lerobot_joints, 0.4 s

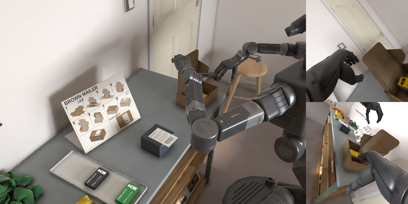R joints 75 47 -73 104 103 -45 -32, 476 -56 883, 6 30 -95, 22 93 30, 96, tips 15 -13 123, 21 106 124, 4 106 125, -12 107 121, -28 102 103. L joints 56 81 -43 124 57 -22 31, 520 253 1050, 62 -32 -72, -62 36 -70, 45, tips 15 -18 124, 21 -77 125, 4 -79 125, -12 -80 122, -28 -82 109. Torso joints 225. Base. Camera -430 1224 1831, 62 -52 -59, -64 -77 0
{"right_j1.pos": 75.0, "right_j2.pos": 47.0, "right_j3.pos": -73.4, "right_j4.pos": 104.2, "right_j5.pos": 102.5, "right_j6.pos": -44.8, "right_j7.pos": -32.2, "right_grip.pos": 100, "right_thumb_x.pos": 15.0, "right_thumb_y.pos": -12.6, "right_thumb_z.pos": 122.9, "right_index_x.pos": 21.3, "right_index_y.pos": 105.7, "right_index_z.pos": 124.2, "right_middle_x.pos": 3.9, "right_middle_y.pos": 106.2, "right_middle_z.pos": 125.4, "right_ring_x.pos": -12.1, "right_ring_y.pos": 107.3, "right_ring_z.pos": 121.5, "right_little_x.pos": -27.7, "right_little_y.pos": 102.2, "right_little_z.pos": 103.4, "left_j1.pos": 55.9, "left_j2.pos": 80.6, "left_j3.pos": -42.7, "left_j4.pos": 123.6, "left_j5.pos": 57.0, "left_j6.pos": -21.7, "left_j7.pos": 30.6, "left_grip.pos": 47, "left_thumb_x.pos": 15.3, "left_thumb_y.pos": -18.1, "left_thumb_z.pos": 124.2, "left_index_x.pos": 21.1, "left_index_y.pos": -77.3, "left_index_z.pos": 125.4, "left_middle_x.pos": 3.9, "left_middle_y.pos": -78.5, "left_middle_z.pos": 124.9, "left_ring_x.pos": -12.2, "left_ring_y.pos": -80.0, "left_ring_z.pos": 121.9, "left_little_x.pos": -27.5, "left_little_y.pos": -81.8, "left_little_z.pos": 109.2, "t1.pos": 224.8, "forward.pos": 0.0, "left.pos": 0.0, "turn_left.pos": 0.0}

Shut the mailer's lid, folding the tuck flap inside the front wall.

{"right_j1.pos": 68.8, "right_j2.pos": 39.6, "right_j3.pos": -65.5, "right_j4.pos": 85.2, "right_j5.pos": 120.9, "right_j6.pos": -57.1, "right_j7.pos": -63.2, "right_grip.pos": 100, "right_thumb_x.pos": 15.1, "right_thumb_y.pos": -12.7, "right_thumb_z.pos": 122.9, "right_index_x.pos": 21.3, "right_index_y.pos": 106.0, "right_index_z.pos": 124.4, "right_middle_x.pos": 3.9, "right_middle_y.pos": 106.2, "right_middle_z.pos": 125.6, "right_ring_x.pos": -12.2, "right_ring_y.pos": 107.4, "right_ring_z.pos": 121.4, "right_little_x.pos": -28.3, "right_little_y.pos": 104.5, "right_little_z.pos": 101.8, "left_j1.pos": 52.9, "left_j2.pos": 59.1, "left_j3.pos": -30.0, "left_j4.pos": 128.3, "left_j5.pos": 22.7, "left_j6.pos": -48.3, "left_j7.pos": 50.2, "left_grip.pos": 52, "left_thumb_x.pos": 15.3, "left_thumb_y.pos": -14.2, "left_thumb_z.pos": 124.0, "left_index_x.pos": 21.1, "left_index_y.pos": -79.4, "left_index_z.pos": 125.2, "left_middle_x.pos": 4.0, "left_middle_y.pos": -79.5, "left_middle_z.pos": 125.6, "left_ring_x.pos": -12.2, "left_ring_y.pos": -79.8, "left_ring_z.pos": 121.8, "left_little_x.pos": -27.1, "left_little_y.pos": -82.2, "left_little_z.pos": 109.3, "t1.pos": 225.4, "forward.pos": 0.1, "left.pos": -0.1, "turn_left.pos": 0.0}
